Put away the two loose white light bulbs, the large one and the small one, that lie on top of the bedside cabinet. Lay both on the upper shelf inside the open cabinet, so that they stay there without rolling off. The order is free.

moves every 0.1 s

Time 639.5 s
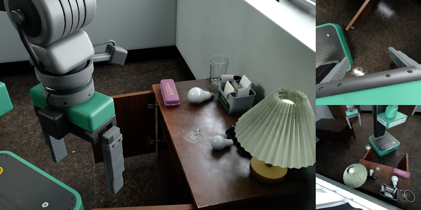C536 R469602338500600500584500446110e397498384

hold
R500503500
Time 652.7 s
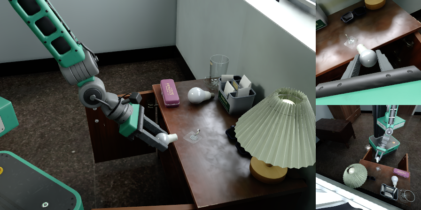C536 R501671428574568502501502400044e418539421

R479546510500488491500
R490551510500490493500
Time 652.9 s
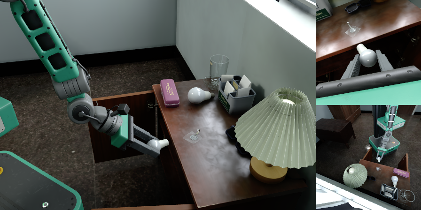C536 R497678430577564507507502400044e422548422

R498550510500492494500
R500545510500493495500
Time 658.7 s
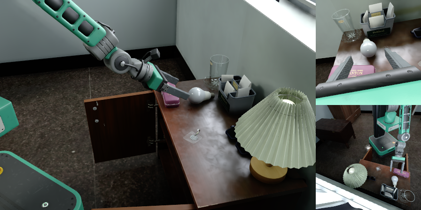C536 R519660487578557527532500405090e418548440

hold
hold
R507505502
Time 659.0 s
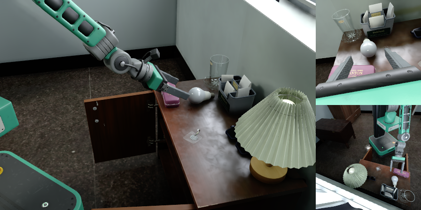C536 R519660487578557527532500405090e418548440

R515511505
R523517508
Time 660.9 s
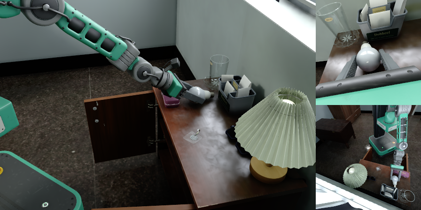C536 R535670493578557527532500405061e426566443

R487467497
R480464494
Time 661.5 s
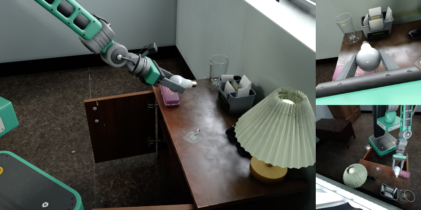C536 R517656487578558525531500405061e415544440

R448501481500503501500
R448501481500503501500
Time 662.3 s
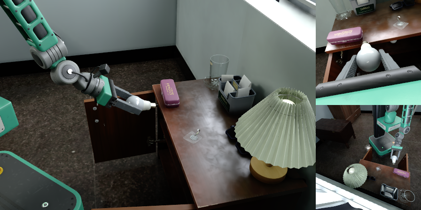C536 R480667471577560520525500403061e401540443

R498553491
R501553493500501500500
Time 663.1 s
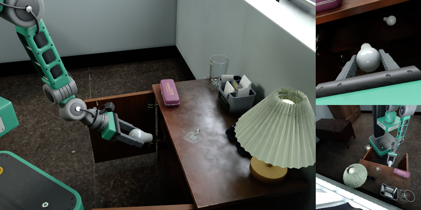C536 R481701466577561517522500402061e409571450

hold
hold
R512502502501500499500
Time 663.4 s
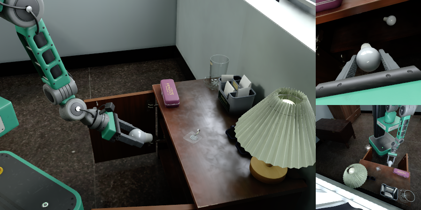C536 R481701466577562517522500402061e409571450

R524506505501500497500
R536509509501500496500
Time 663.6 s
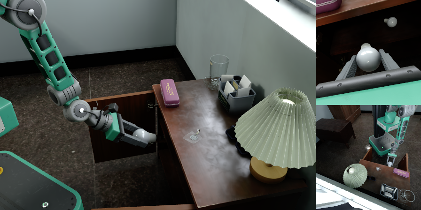C536 R485701467578560517521500402061e412573449

R544510510501500495500
R551512511502500494500
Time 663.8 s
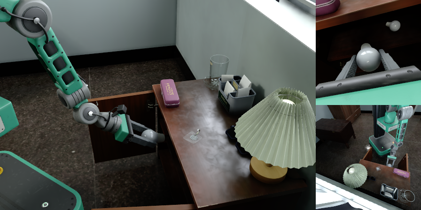C536 R493704469580558517521500402061e415579448

R554513512502500494500
R553513512501500495500
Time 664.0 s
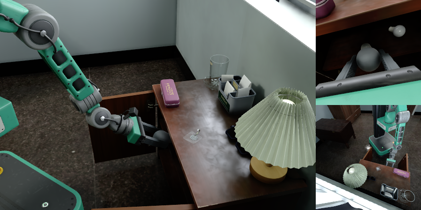C536 R507707472583553518521500402061e419586446

R550512511501500497500
R543512509501500498500
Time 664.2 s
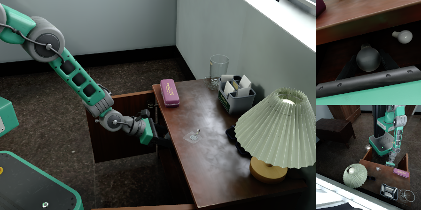C536 R515709474584551518521500402061e421594444

R537510508
R527508507
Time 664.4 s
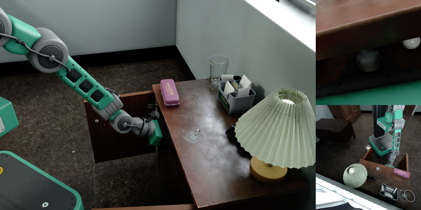C536 R525712476585550518521500402061e423601442

R518505505500499500523
R508503503
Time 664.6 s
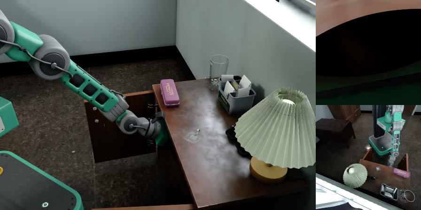C536 R529713477585550518521500402061e424604441

hold
hold
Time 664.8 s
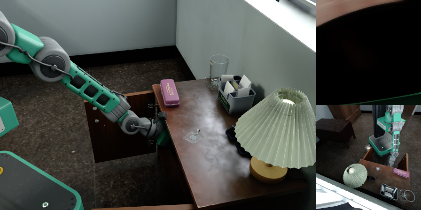C536 R530713477585550519521500402061e424605441

hold
hold
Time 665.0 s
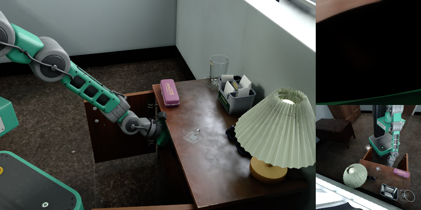C536 R530714477585550519521500402079e424605441

hold
hold
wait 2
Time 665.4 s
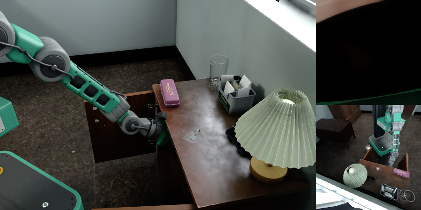C536 R530714477585550519521500402084e424605441

R490497497
R478493495
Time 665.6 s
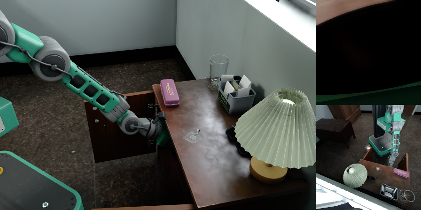C536 R529713476585550519521500402084e424603441

R466488493
R457486491500501500526
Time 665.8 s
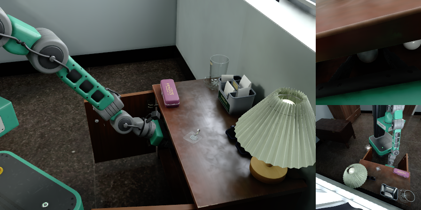C536 R522711475585550519521500402084e423597443

R452484489
R449482489
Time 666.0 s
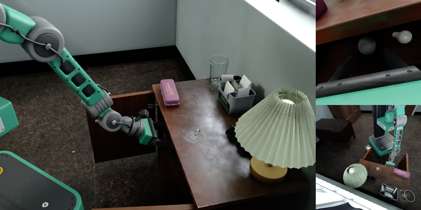C536 R514709473585550518521500402084e420590445

R450481489
R454483490
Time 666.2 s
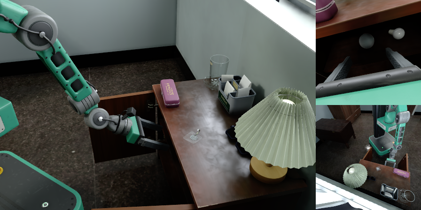C536 R501704470584550518521500402101e416584448

R463486492
R473490494
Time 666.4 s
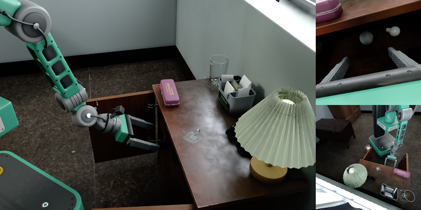C536 R493701469584550518521500402110e412580450

R486494497
hold
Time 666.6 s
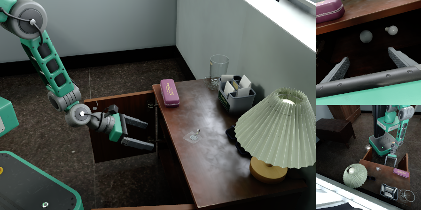C536 R490700468585550518521500402110e409579450

hold
hold
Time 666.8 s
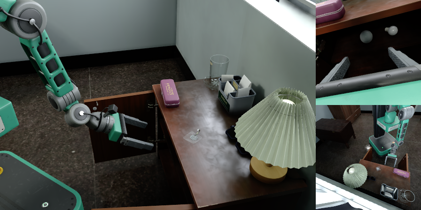C536 R489699468585550518521500402110e409579451

hold
hold
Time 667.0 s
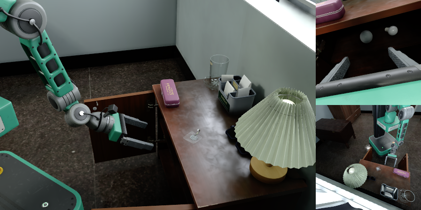C536 R489699468585550518521500402110e409579451

hold
hold
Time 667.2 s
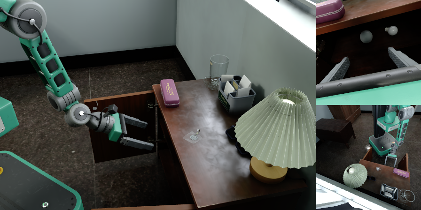C536 R489699468585550518521500402110e409579451

hold
hold
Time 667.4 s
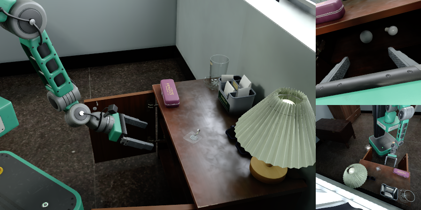C536 R489699468585550518520500402110e409579451

done
